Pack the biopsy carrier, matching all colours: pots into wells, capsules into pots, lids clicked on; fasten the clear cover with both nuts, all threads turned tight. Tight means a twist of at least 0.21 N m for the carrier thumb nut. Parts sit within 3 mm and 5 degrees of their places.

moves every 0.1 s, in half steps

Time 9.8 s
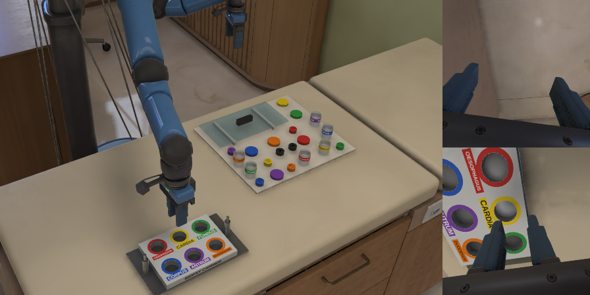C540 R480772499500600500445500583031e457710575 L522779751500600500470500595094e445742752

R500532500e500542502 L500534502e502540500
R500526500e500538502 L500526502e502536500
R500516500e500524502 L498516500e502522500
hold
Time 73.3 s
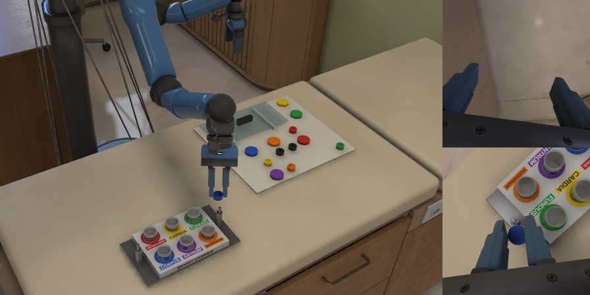C540 R504763511500587450400500500025e465742604 L522784751500600500470500595094e445750752

R419482407
R419482407
R419482409
R419484409
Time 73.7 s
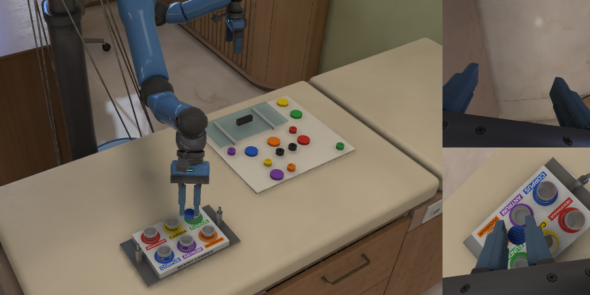C540 R485759490500587450400500500025e459735591 L522784751500600500470500595094e445750752

R421490411
R437518429
R458546452
R478552476
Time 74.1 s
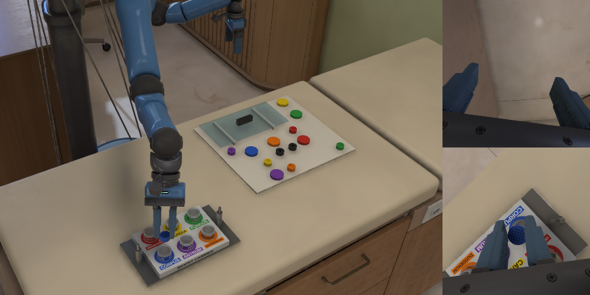C540 R473765476500587451400500500025e454727581 L521784751500600500470500595094e445750752

R494542492
R502530502
R502516502
hold
